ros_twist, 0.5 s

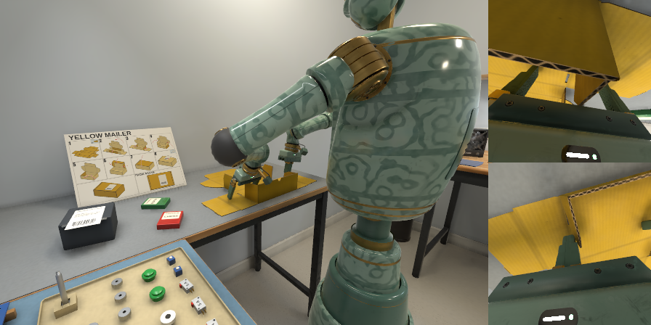R 389 -115 44, 7 18 -98, 18 97 19, 0. L 465 118 18, 44 -9 -90, 19 98 0, 110. Base. Camera -108 780 374, 62 -74 -25, -77 -64 -1

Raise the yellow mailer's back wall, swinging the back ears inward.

right_twist: {linear: {x: 0.152, y: -0.012, z: 0.006}, angular: {x: -0.30, y: 0.26, z: 0.02}}
right_gripper: {position: 0.034}
left_twist: {linear: {x: 0.000, y: 0.000, z: 0.000}, angular: {x: 0.00, y: 0.00, z: 0.00}}
left_gripper: {position: 0.110}
cmd_vel: {linear: {x: 0.000, y: 0.000}, angular: {z: 0.000}}
